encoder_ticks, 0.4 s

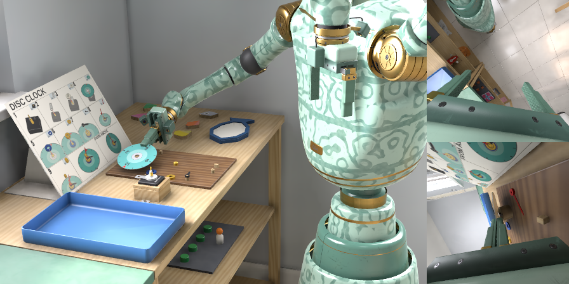R joints 1 58 -9 73 -46 56 -32, 479 -446 60, 72 62 -32, -24 -22 -95, 0. L joints 17 141 2 126 163 -85 49, 335 339 394, 0 0 -100, 0 100 0, 110. Torso joints 291. Base. Camera 1063 1480 825, -36 -86 -36, -92 40 -3
2060,2707,1944,2882,1522,2682,1687,0,2246,3647,2072,3484,3906,1084,2610,110,291,0,0,2048

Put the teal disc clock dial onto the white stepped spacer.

1969,2707,2067,3001,1468,2620,1813,0,2246,3647,2071,3484,3906,1084,2610,110,292,0,0,2048
